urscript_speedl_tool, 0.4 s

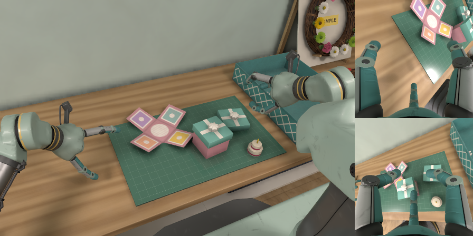R 263 507 682, -48 58 65, 72 69 -8, 61, tips 0 -39 147, 33 19 147, -33 19 147. L -194 635 548, 44 74 50, 74 -62 28, 142, tips 0 82 147, 71 -41 147, -71 -41 147. Base. Camera 1540, 4 68 73, 100 -7 0

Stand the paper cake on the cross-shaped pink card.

speedl(in_tool([-0.035, 0.079, 0.026, -0.33, -0.04, 0.51]), a=5) # right
rq_move(144) # right
set_thumb([0.000, 0.000, 0.000]) # right
set_index([0.000, 0.000, 0.000]) # right
set_middle([0.000, 0.000, 0.000]) # right
speedl(in_tool([0.030, -0.029, 0.048, 0.43, -0.07, -0.54]), a=5) # left
rq_move(0) # left
set_thumb([0.000, 0.000, 0.000]) # left
set_index([0.000, 0.000, 0.000]) # left
set_middle([0.000, 0.000, 0.000]) # left
set_base([0.000, 0.000, 0.000])
